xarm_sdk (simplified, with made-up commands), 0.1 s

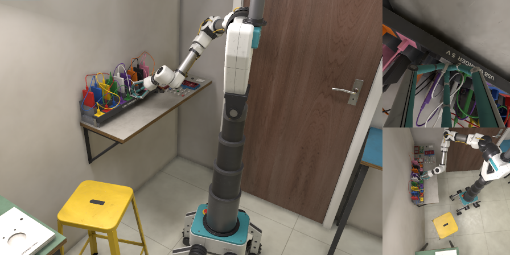R 630 -375 896, 75 -27 -61, 33 94 -2, 2, tips 0 -10 198, 1 5 196, -5 5 198. Base. Camera -104 1242 1737, 20 -83 -52, -97 -25 4
arm.set_servo_cartesian([630.2, -375.3, 896.0, -177.8, 52.5, 162.7])
arm.set_gripper_position(9)
arm.move_thumb(0.0, -9.8, 198.0)
arm.move_index(1.1, 5.2, 196.4)
arm.move_middle(-5.1, 4.7, 198.0)
base.move(0.0, 0.0, 0.0)

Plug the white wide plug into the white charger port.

arm.set_servo_cartesian([627.6, -374.6, 886.6, -178.0, 51.2, 162.6])
arm.set_gripper_position(289)
arm.move_thumb(0.0, 25.9, 180.5)
arm.move_index(-34.9, -20.2, 171.2)
arm.move_middle(35.9, -20.3, 171.0)
